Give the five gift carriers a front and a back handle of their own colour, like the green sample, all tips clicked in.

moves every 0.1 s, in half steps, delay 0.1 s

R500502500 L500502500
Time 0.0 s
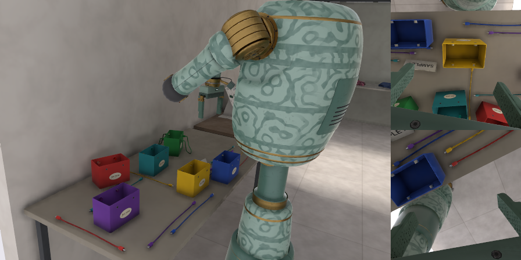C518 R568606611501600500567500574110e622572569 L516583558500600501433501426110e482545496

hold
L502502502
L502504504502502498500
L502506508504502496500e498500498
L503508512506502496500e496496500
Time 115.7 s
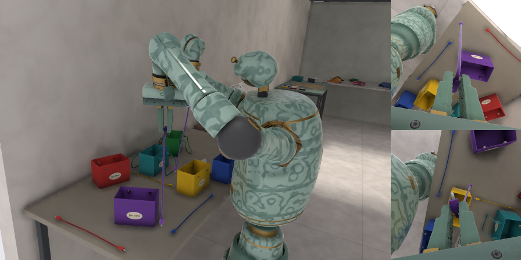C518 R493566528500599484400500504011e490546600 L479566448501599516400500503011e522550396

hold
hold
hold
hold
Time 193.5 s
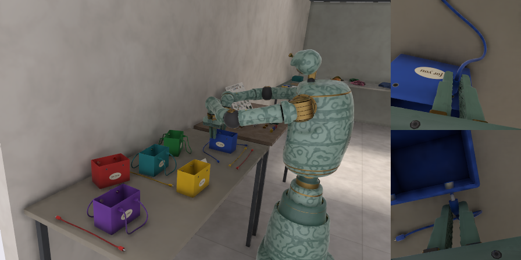C518 R546650708493599486412500547011e618588739 L530650676508599514412500547011e547597598

R498502492 L504502506
R496500490 L506500510
R493498486498500502500 L509498514504502500500
R491498480494500504500 L511498517506502498500
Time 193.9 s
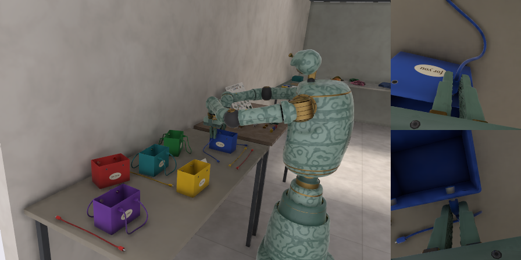C518 R546650707493599486412500547011e618589738 L531650677507599513412500547011e547597600

R491498476492500504500 L515500521508500496500
R493498478 L515500519
hold
hold
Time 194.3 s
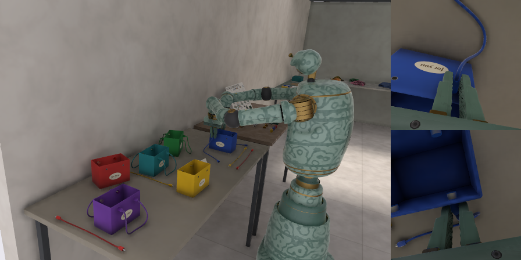C518 R544650706492599485412500548011e617589738 L531650679508599515411500546011e547597601

hold
hold
hold
hold
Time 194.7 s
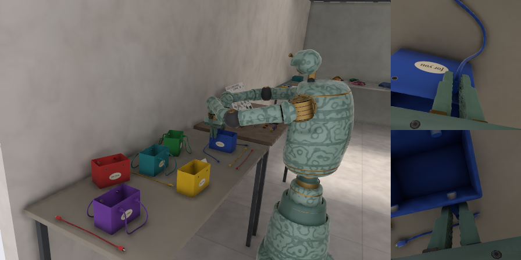C518 R544650706492599485412500548011e617589738 L531650679508599515411500546011e547597601

hold
hold
hold
hold
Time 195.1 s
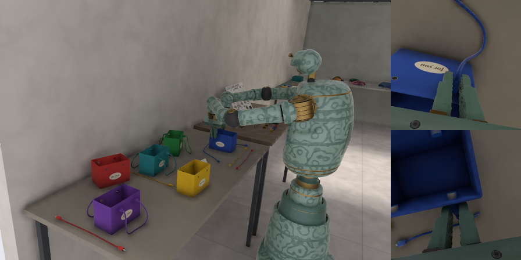C518 R544650706492599485412500548011e617589737 L531650679508598515411500546011e547597601

hold
hold
hold
R499500486496498502500 L508500508504502498500
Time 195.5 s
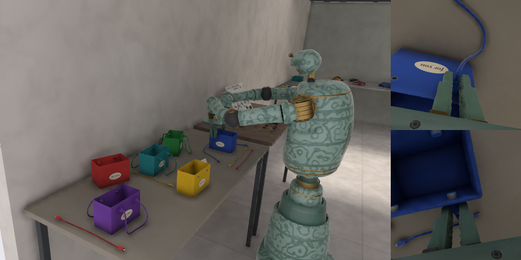C518 R544650706492599485412500548011e617589737 L531650679508598515411500546011e547597601

R502502492498498500500 L506500504500502500500
R504502498500498500500 L504500500
R504502504502500500500 L500502496498502502500
hold
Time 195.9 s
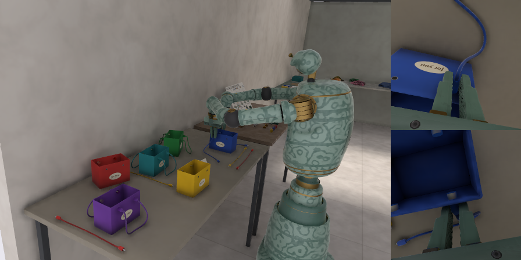C518 R545650706492599485412500547011e617589738 L532650679508599515412500547011e547597601

hold
R502502504502500498515 L498502494498500500515
hold
hold
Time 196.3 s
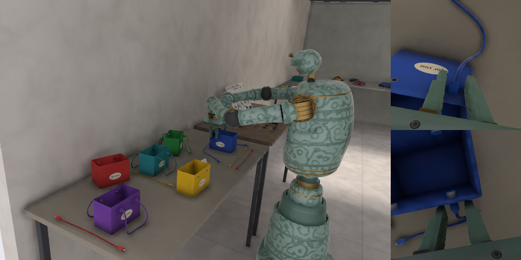C518 R545650706493599486412500547026e617589737 L531650678508599514412500547026e547597601

hold
R502498500 L502498500
R502490500 L502486500
R502480500 L502474500
R502474500500494502500 L502470496500512500500
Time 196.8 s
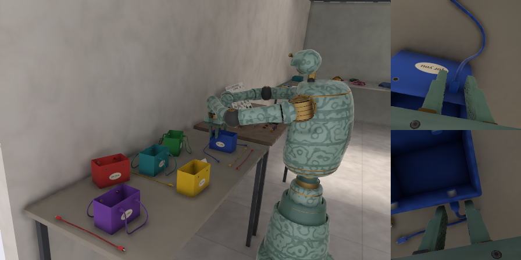C518 R545650706493599486412500547026e617588738 L531649678507599513412500547026e547596601

R506474500500486500500 L501474488502526500500
R520480499500472500500 L505486470500550500500
R538488498500454500500 L506498452500572500500
R556502501500438500500 L507508442500586498500
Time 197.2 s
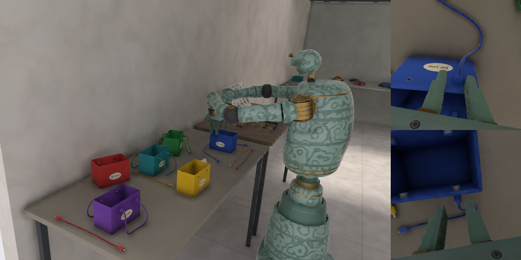C518 R547644706494599486407500537026e618584739 L532643675510599512424500565026e545592598

R566512501500428500500 L509514435500592498500e490490462
R570520501500422500500 L509520435500596498500
R570524501500420498500 L509524435500596500500
R570526501500420498500 L509524435498594500500
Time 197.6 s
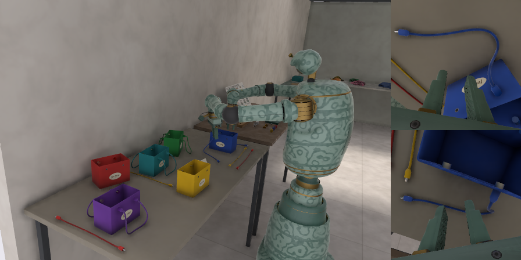C518 R561646706502599485401499484026e624583746 L533646661516599503484500599026e543589589

R568528501500420500500 L509526437498594498500
R566530501500420500500 L507526440500596498500
R566530501500422498500 L507526438500594500500
R558526499500434498500 L507524442500586500500
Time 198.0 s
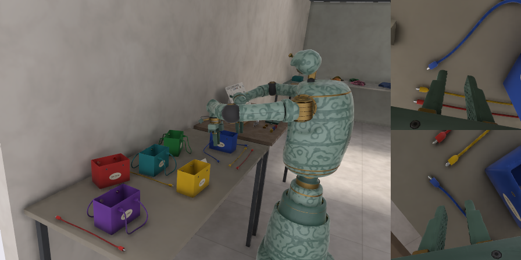C518 R574651706509599488424499435026e630582750 L535651649514599493546500589026e542586582

R546520500500446500500 L506522450500576498500
R532514500500462500500 L504516466500554498500
R520510501500478500500 L503510480500532500500
R510506500500490500500 L502506490500516500500
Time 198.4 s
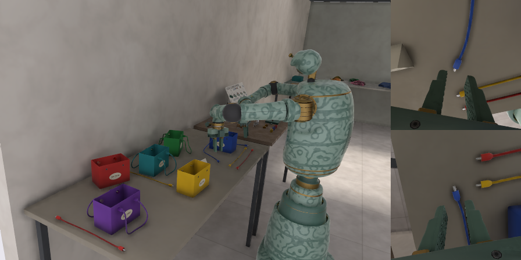C518 R585656706514599494462500407026e632581752 L536656637507599486589500545026e542583575

L502502496498504500500
hold
hold
R498510500 L502512504
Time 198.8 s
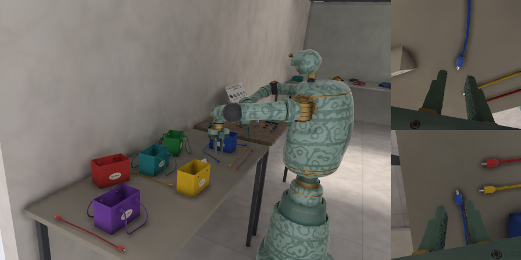C518 R587656706514599495469500405026e633581753 L536656635505599485594500535026e542583574

R494524500 L504524506
R492544498500504500500 L504540506
R490556498 L504554508
R492554498500502500500 L504554506
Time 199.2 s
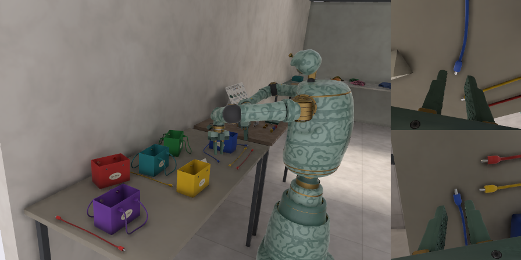C518 R586662706515599495468500405026e631584752 L537661636506599485593500536026e542586576

R498546500 L502544502
R500532500 L500530500
R502520498 L500518500
L500510498
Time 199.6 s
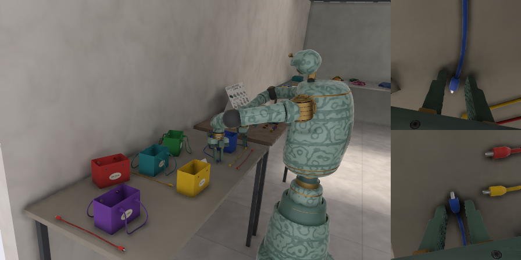C518 R585672706515599495467500406026e630590749 L537671637506599485593500536026e543591578

hold
L500506498500498500500
hold
hold
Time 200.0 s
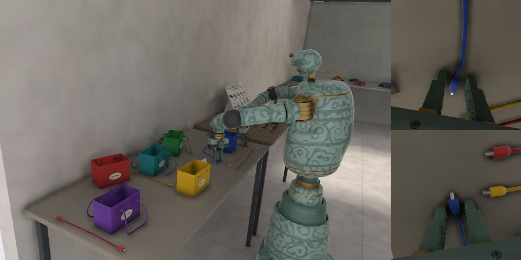C518 R585672706514599495467500406026e630590749 L537671637506599485593500536026e543592578

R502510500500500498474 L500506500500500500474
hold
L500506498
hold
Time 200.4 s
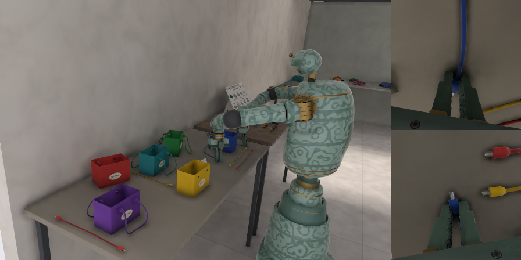C518 R585672706515599495467500406011e630590749 L538671637506599486593500537011e543592578

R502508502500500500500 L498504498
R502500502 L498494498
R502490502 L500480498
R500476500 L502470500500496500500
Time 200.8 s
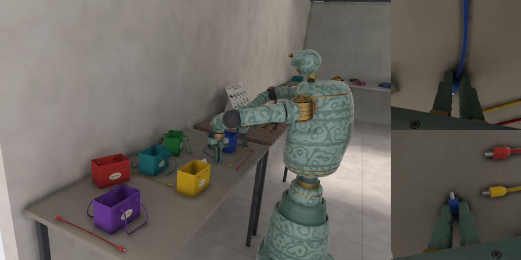C518 R585671706515599495467500406011e630590749 L537670637506599485593500537010e543591577

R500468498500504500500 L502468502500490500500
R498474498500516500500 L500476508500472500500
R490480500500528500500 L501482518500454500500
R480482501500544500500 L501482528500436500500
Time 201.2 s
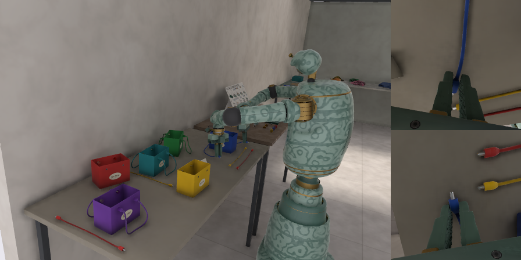C518 R585666706514599494462500408012e631587751 L537664638507599486589500546010e543588577

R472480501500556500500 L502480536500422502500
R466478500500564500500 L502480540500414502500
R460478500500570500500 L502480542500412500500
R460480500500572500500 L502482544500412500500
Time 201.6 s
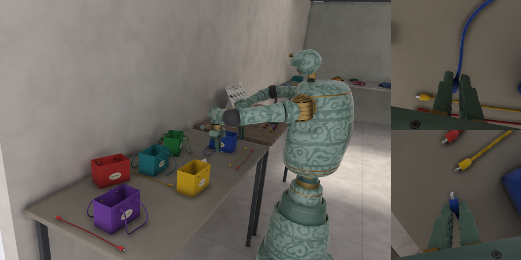C518 R577660707510599488423500436011e631587751 L537659646514599493541500591010e543591580

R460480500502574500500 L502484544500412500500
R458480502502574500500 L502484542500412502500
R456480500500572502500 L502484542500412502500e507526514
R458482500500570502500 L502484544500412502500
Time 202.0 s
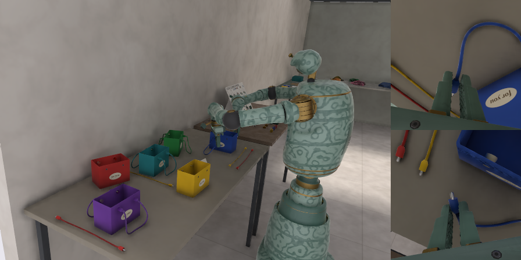C518 R568655707503599485401501487011e630589749 L538654656515599504475500597012e544594583

R462484500500570500500 L502486544500412502500
R466486502502560500500 L502488540500422502500
R472490501502546500500 L502490532500432500500
R482492499500532500500 L501492522500452500500
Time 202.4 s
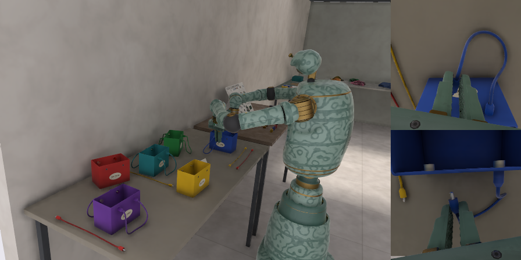C518 R560652707496599486405500531011e627590747 L538651664510599511427500568010e545599587

R490496498500520500500 L501496512500472500500
L502500506502486500500
R500502500500502502500 L502502502
hold
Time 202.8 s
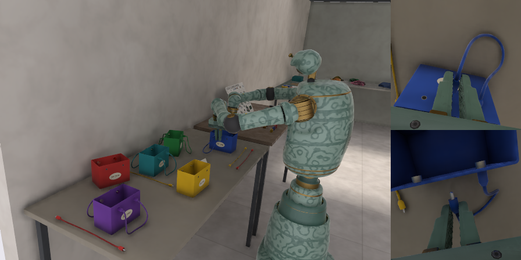C518 R557650707493599487412500547011e626590746 L538650668507599514412500547010e546600589

hold
hold
hold
R517500487500498498500 L520500491
R533500476 L539500486498502502500
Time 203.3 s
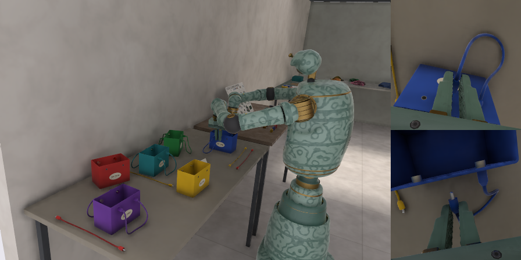C518 R557650707493599487412500547011e626590746 L538650668507599514412500547010e546600589

R537500472500498500500 L545502488
R531502472500498500500 L540502492
R515504479 L526502499
R501502486 L512502505
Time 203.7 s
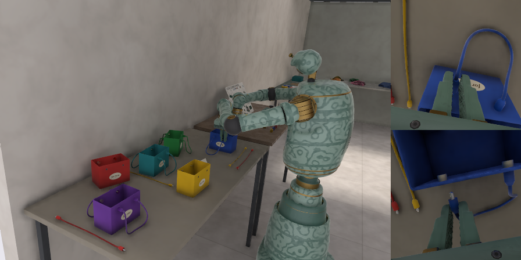C518 R564650702493599487411500546011e629591748 L546650666506599513412499548010e546602586

hold
hold
hold
hold
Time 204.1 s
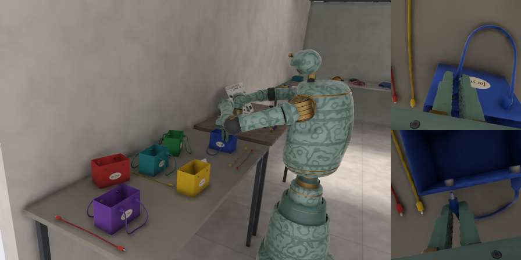C518 R564650700494599487411500546011e628591747 L548650666507599513412500548010e546602587

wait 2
R500502498500498500500 L502502502502500500500
R498502496 L502502506502500498500
R498502494 L502500506
R498502492500500502500 L504500506
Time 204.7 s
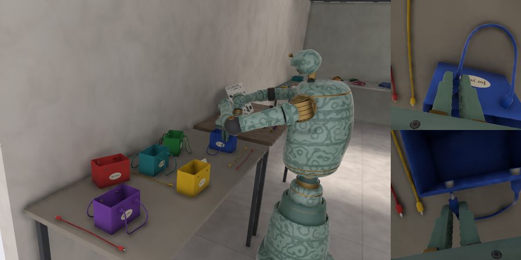C518 R564650699494599487411500545011e627591747 L548650667508599514412500548010e546602587

R498500490498500502500 L506500510502500500500
R495498486496500502500 L509500514504500500500
R491498480494500502500 L511500517506500498500
R489500477494500504500 L513500519506500496500
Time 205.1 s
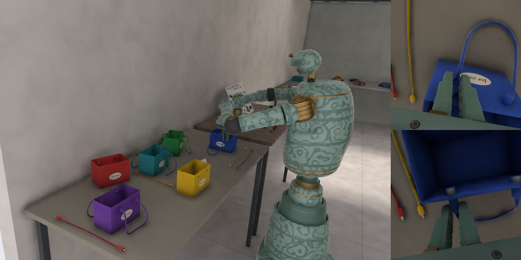C518 R563650698493599486411500545011e627592746 L549649669508599515412500547010e547603589

R493500480494498504500 L511500515
L511498514506502498500
hold
L511500512
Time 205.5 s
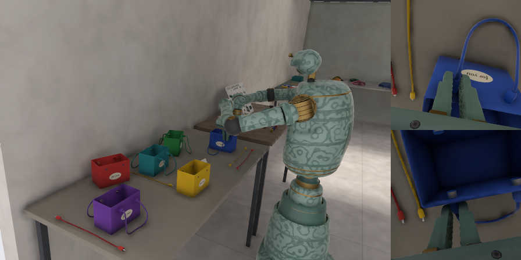C518 R562650697492599485411500546011e626592746 L549649670509598516412500547011e547603589

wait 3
R497500488498498502500 L506500508502502500500
R500500494500498500500 L504500504500502500500
R502502498500498500500 L504502500498500502500
R504502502502498500500 L502504496498500502500
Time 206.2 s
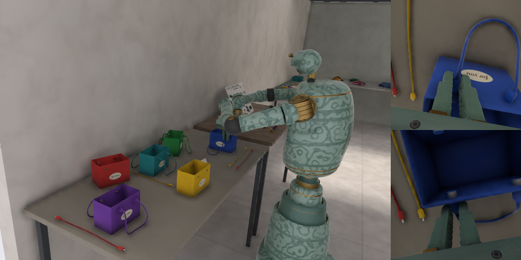C518 R562650697493599485411500546011e626592746 L549649670508599515412500547011e547603590

R504502504 L500502496
L498502496
hold
hold
R502502504502500498515 L498502496498500500515
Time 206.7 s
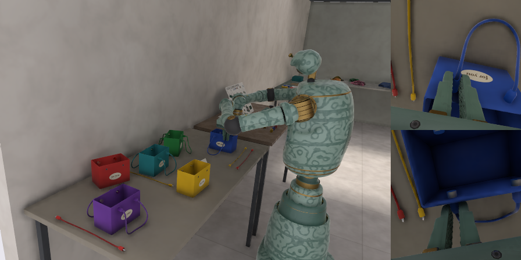C518 R563650697493599486411500545011e626592746 L550650670508599515412500548011e547603590

hold
hold
hold
R500498500 L500494498
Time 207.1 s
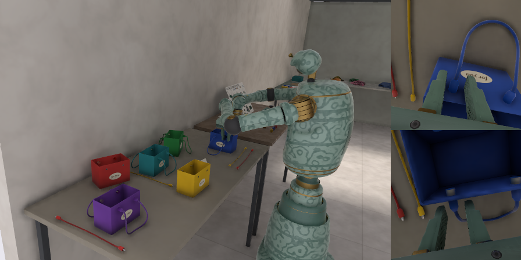C518 R563650697493599486411500545026e626592746 L549650669508599514412500548026e547602590

R500490500e498486502 L502484498
R502482498e500482504 L502476500500502502500
R502478498 L500474502500508502500
R506476502 L498476506498522500500
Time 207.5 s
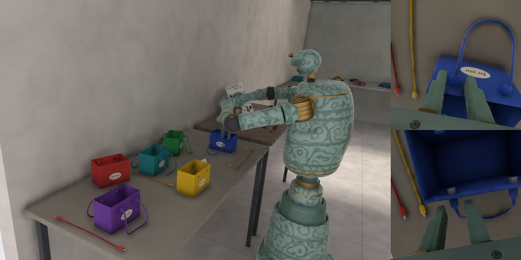C518 R563647697493599486411500545026e626589746 L549645669507599514413499549026e546600590

R516480505 L495476512496540502500
R529482511 L491474522496558504500
R545482518 L488472535494572504500
R559480523 L484474541494582506500
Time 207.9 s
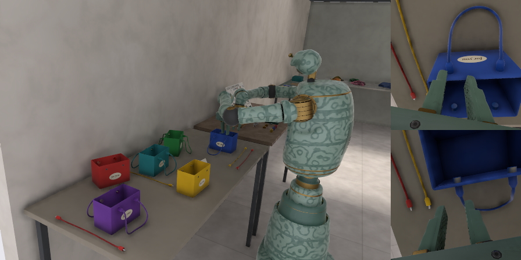C518 R566643699493599486411500545026e628587749 L548641672509599509430500572026e545593595

R571478527 L482478545496586508500
R577478526498500500500 L480480547500586508500
R575482526 L478482547500584508500
R565486523500498500500 L480486543500578510500
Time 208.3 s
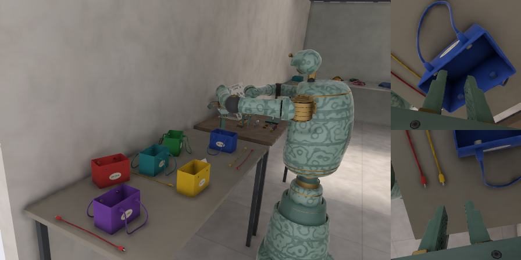C518 R581638704493599486411500545026e641584757 L544635682507600501487500599026e547581609

R553488519 L484490537502570508500
R539492514 L487494529504554506500
R524496509 L491496518502534504500
R514500503 L496498510502518502500
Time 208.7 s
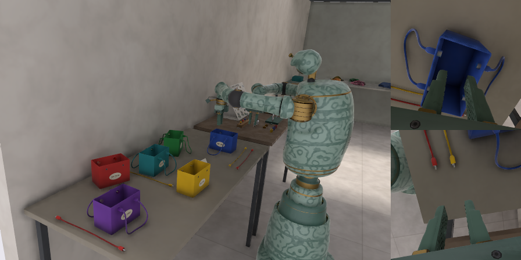C518 R593635709492599486410499544026e653583762 L540633691501600500541500591026e552576619

L498500504502508502500
hold
hold
hold
L502502500500500500540
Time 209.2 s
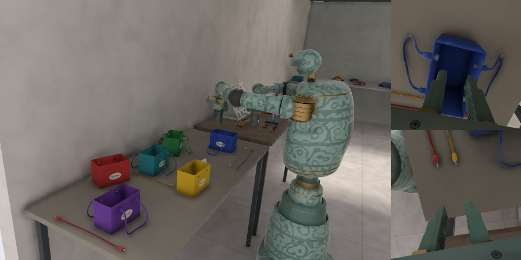C518 R595634709493599486410500544026e655582763 L540632692500600500547500588026e553575620

L502502498500500500540
L502502498500500500540
L502502500500500500540
L502502500500500500533
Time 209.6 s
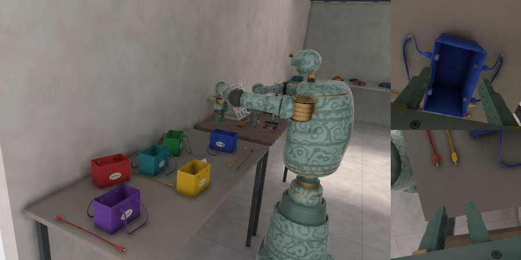C518 R595635709493599486410500544026e655582763 L540632692500600500547500588077e552575620

hold
L500500498
hold
L504502498
